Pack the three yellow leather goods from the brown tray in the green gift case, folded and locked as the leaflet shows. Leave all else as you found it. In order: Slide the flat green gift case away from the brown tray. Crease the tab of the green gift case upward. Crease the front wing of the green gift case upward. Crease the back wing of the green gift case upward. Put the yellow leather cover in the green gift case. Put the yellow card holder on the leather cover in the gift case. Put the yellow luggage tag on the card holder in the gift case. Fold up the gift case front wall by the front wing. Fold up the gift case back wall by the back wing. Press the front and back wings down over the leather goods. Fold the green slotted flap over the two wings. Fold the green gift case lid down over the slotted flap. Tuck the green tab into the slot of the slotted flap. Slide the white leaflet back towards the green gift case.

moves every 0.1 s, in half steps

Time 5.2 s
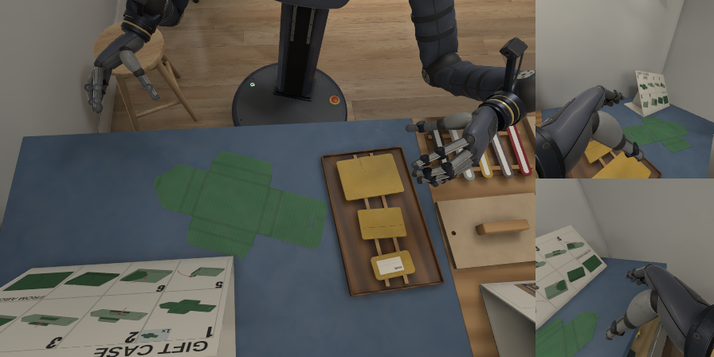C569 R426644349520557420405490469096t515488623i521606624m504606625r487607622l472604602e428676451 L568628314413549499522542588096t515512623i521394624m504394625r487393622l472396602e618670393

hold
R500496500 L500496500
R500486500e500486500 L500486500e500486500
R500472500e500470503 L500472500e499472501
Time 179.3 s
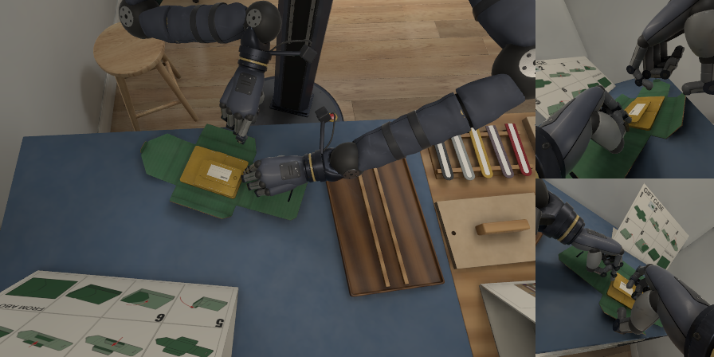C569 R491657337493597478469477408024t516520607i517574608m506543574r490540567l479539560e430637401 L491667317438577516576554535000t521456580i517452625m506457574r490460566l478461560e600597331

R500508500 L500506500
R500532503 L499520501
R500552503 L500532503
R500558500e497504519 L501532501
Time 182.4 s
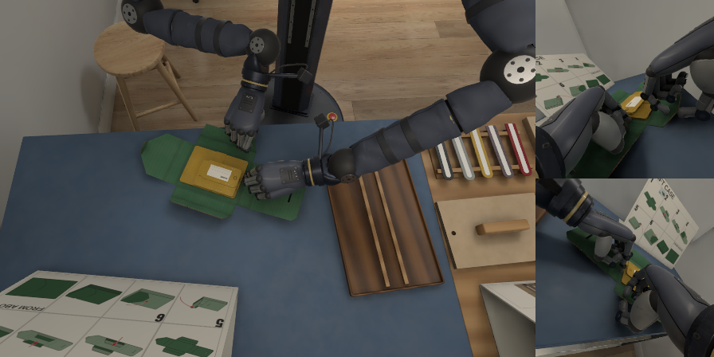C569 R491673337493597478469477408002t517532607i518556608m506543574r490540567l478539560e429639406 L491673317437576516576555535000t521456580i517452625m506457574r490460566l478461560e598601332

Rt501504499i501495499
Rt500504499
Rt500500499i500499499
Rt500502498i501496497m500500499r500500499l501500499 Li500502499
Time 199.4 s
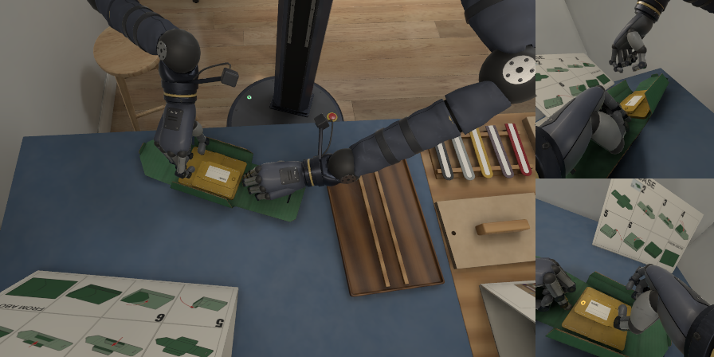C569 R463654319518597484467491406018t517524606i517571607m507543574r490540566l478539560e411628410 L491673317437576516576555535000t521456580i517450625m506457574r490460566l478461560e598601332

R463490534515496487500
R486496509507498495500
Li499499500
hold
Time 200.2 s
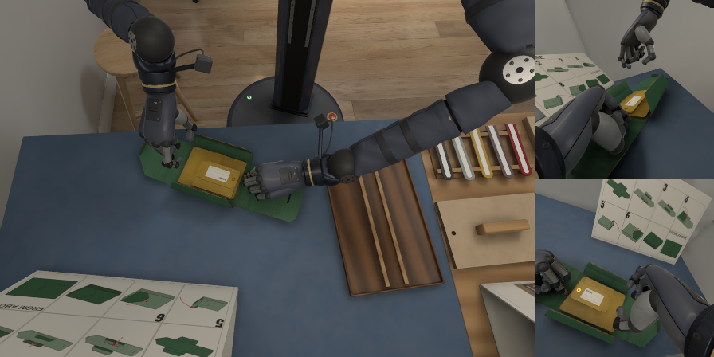C569 R459653324524597492468500405029t517518613i516580612m506545582r490540569l479539561e406625414 L491673317437576516576555535000t521456580i517450625m506457574r490460566l478461560e598601332

Rt496448497i504545498m498577530r495565545l495541545 Li499499500
Rt497459487i505531492m499575509r495587521l489579524
Rt497478487i503516493r500567497l489576497
Rt501493493r503532489l496544482
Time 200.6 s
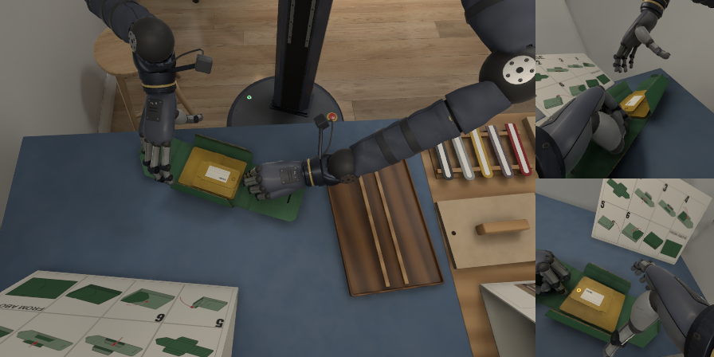C569 R459653324524597492468500405096t514466609i520626609m504627611r485621610l469608599e406625414 L491673317437576516576555535000t521456580i517450625m506457574r490460566l478461560e598601332

Rt501498497r503509495l502513489 Li499498500
R500506500t501503502i501497502m500497502r501499502l503503496
R499532499t500506504i500497502m500497501
R497556497t500502502i500497502m500497502l500501499
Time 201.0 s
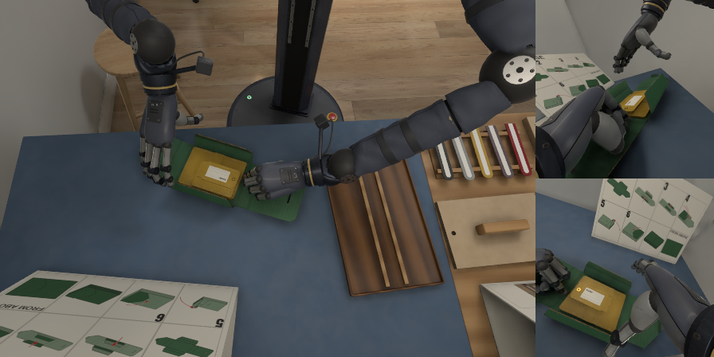C569 R459656324524597491468500405096t515467609i521627609m504628610r488628607l470621587e407625415 L491673317437576516576555535000t521456580i517449625m506457574r490460566l478461560e598601332

R497558497t500507505i500496503m500497502
R499546499t500518510i500490505m500493503
R500528500t500503501i500500501m500499500
Rt500493496i500504499m500502500
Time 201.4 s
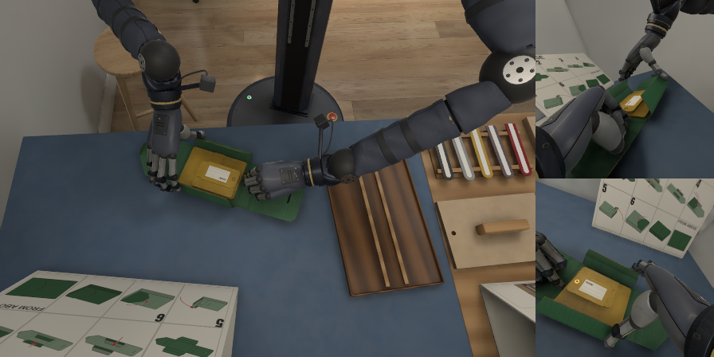C569 R458666323524597492468500405096t515478616i521620613m504623612r488627608l470622587e408628417 L491673317437576516576555535000t521456580i517449625m506457574r490460566l478461560e598601332

Rt500486492i500506497
Rt500490494
Rt500494496
Rt499497498
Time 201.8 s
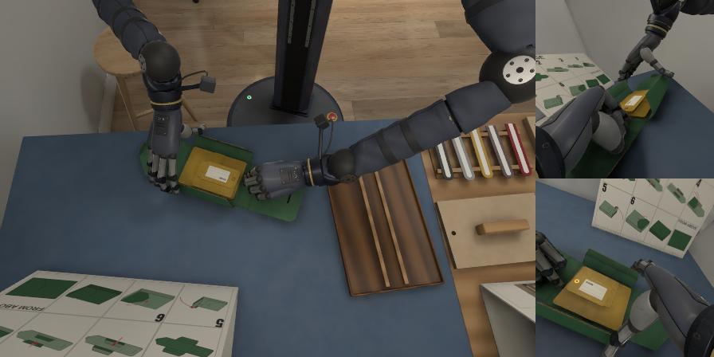C569 R458666323524597492468500405096t515464608i521626610m504627612r488627608l470622587e409628417 L491673317437576516576555535000t521456580i517449625m506457574r490460566l478461560e598601332

Rt500508506i500492507m500491507r500492507l502493507 L501496501
R500498500t500512509i500489509m500487509r500488509l502490510 L501476501
R500496500t500512508i500488509m500487509r500487509l501490509 L508464494507492495500
R499494501t500510506i500486509r500486508l500489509 L519464485515476489500i500499500
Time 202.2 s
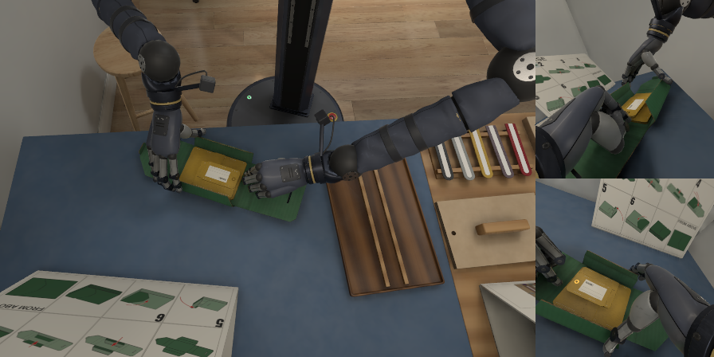C569 R458665323525597492468500405096t515473615i521616618m504616620r488616616l472613596e408628417 L492669316438577516576552538000t521456580i517452625m506457574r490460566l478461560e601598332

R499496501t500507504i500486507m500503498r500488505l500490507 L525470485519470488500i500501500
R500496500t500505503i500486505r500488503l500490506 L525474488519472488500i500499501
Rt500505503i500499500r500489501l501490506 L523476486519474488500i500498501e550568564
R500498500t500508504i500504498r500494500l500494503 L530478484519470488500i500499500e540572569
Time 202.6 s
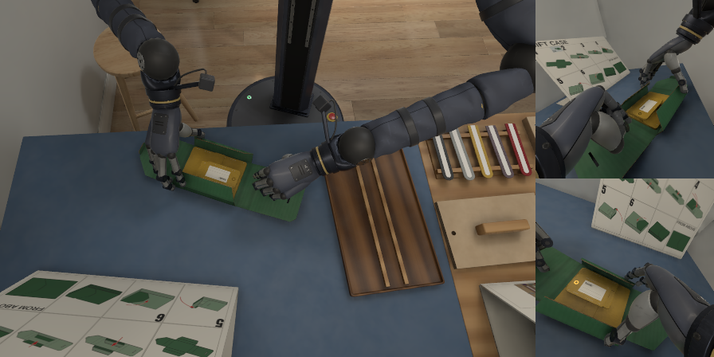C569 R458664323524597491468500405096t515480619i521602625m504619618r488601621l472601604e408628417 L497663313443581516570538561000t521456580i517452624m506457574r490460566l478461560e613607342

R499496501t500510505r500495500 L539478478519464488500
R499496501t500508502i500490503m500497501r500504500l500504498 L548482474517460491500
R497496500 L555488475512460492500i500501500
Rt500505501i500489503m500496502r500504500l500503499 L567496477507458495500i500502500
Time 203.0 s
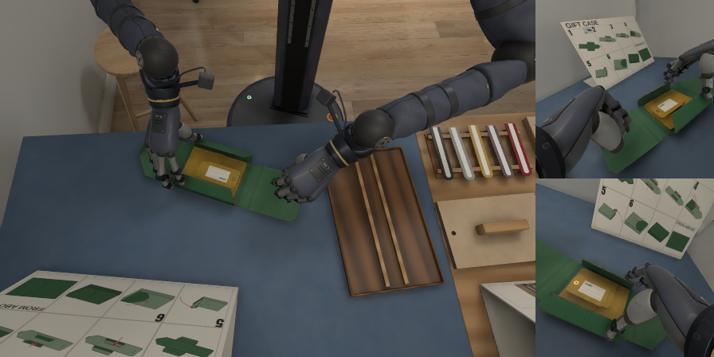C569 R458663323525597492468500405096t515488622i521600625m504617619r488602621l472601604e408627417 L508659308445583510551524583000t521456580i517452624m506457574r490460566l478461560e620618355

R499496499t500509503i500493500m500494503r500499500l500498501 L575504477501456499500i500501500
R499496501 L580508478500456500500i500499500
R499496501t500504502i500494500m500496503l500497502 L576508480500460500500
R500502500t500503501i500495500m500497502r500498500l500499501 L546504488500476500500i500499500
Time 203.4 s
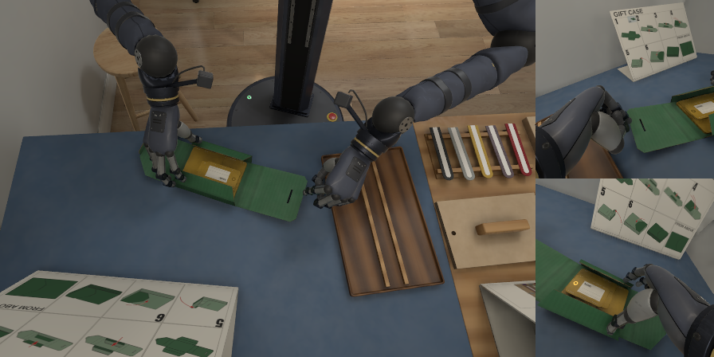C569 R457663324524597492468500405092t516495625i521594625m504611622r488601621l472597606e407627417 L525660302445584493522522595000t521456580i518454624m506457574r490460566l478461560e627623369

R500508500i500495501m500497502 Li500498501
R500512500t499503500i500496500m500497501l500499501 Lt500499500i500498501
R500512500t499503501m500497501r500498500l500499500
Ri500502500l500501500 Li499499500
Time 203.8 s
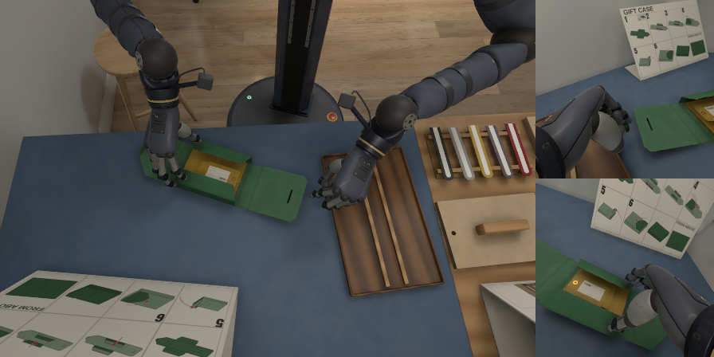C569 R457664323525597491468500405086t516497625i521588626m504608624r488599621l472596607e408628418 L527661302446584491518522596000t521456580i518453624m506457574r490460566l478461560e627623371

R499506501t500505501i500502500m500497501
Rt500505501r500498500
Rt500506501i500499500m500498501
Rt500506501m500498501r500498500
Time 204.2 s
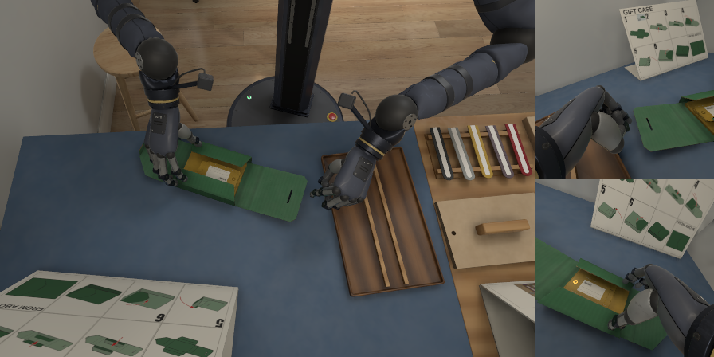C569 R457664324525597491468500405081t516501627i521590626m504605625r488597621l472597606e408628418 L527661302446583491519522596000t521456580i518454624m506457574r490460566l478461560e627623371

Rt499507501i500498501m500498501r500497501
Rt499507500i500497500
Rt500507500m500498500
Rt500506500i499497500r500499500
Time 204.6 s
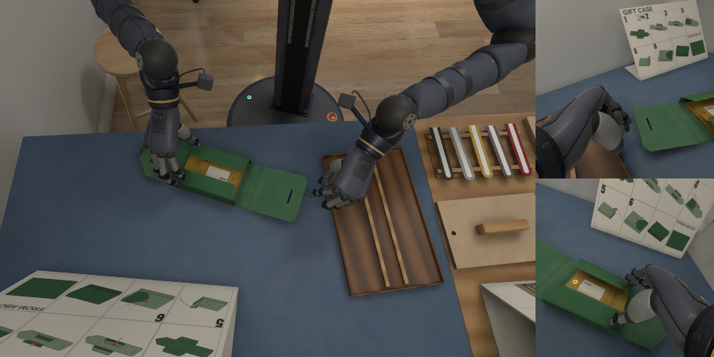C569 R457664324525597492468500405073t516508627i521588626m504603626r488594622l472597606e408628418 L527661302446583491519522596000t521456580i518454624m506457574r490460566l478461560e627623371

Rt500507500m500497501
Rt500508500i499497501m500497501
Rt500508499i500497500r500499500
Rt500507499i500497500m500498500
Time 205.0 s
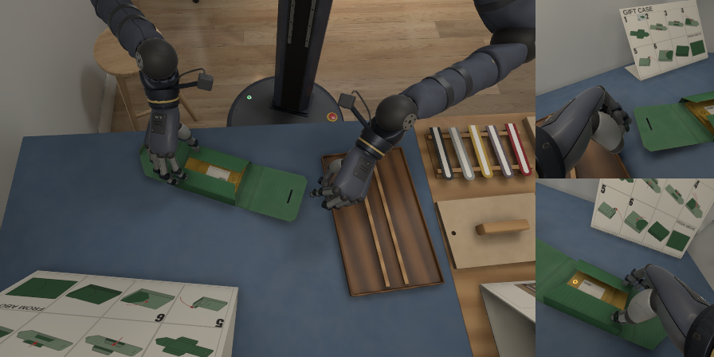C569 R457665324524597492468500405063t516515627i521586627m504600626r488594622l472597606e408628418 L527661302446583491519522596000t521456580i518454624m506457574r490460566l478461560e627623371

Rt500506499i500497500m500498500
Rt500505498m500496499 L500508497
Rt500498499i500502500m500492499r500501500 L498532493502500504500
Rt499497499i500502500m500492499 L497554489502500507500
